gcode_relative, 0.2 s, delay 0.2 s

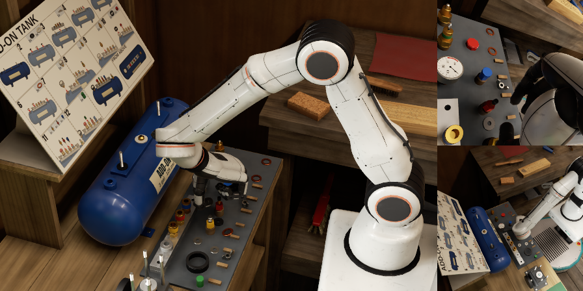R 470 -111 84, -1 5 -100, -67 -74 -3, 20, tips 24 37 154, 24 95 157, 9 61 105, -14 57 94, -30 55 84. Base. Camera 187 1088 1263, 18 -76 -63, -97 -24 1

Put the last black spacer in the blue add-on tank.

G91 G1 X0.2 Y-0.1 Z-14.1 A-0.9 B0.1 C-4.8 S19.2
